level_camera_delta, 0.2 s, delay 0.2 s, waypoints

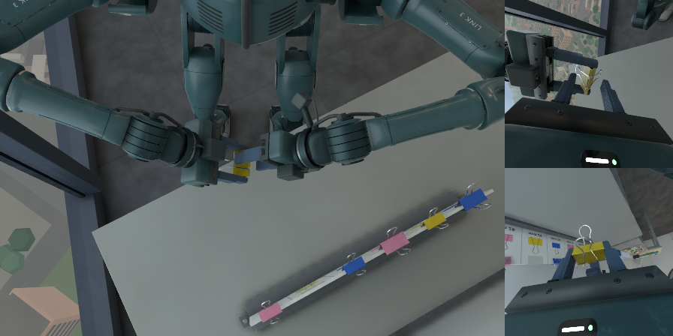R -17 817 211, 71 71 -2, 4 -1 100, 50. L 4 800 211, -71 71 3, 71 71 -3, 46. Base. Camera 1003, 1 97 24, 100 -1 0

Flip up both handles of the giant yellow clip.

R500501500476477501490 L524476498501499500515 B500500500
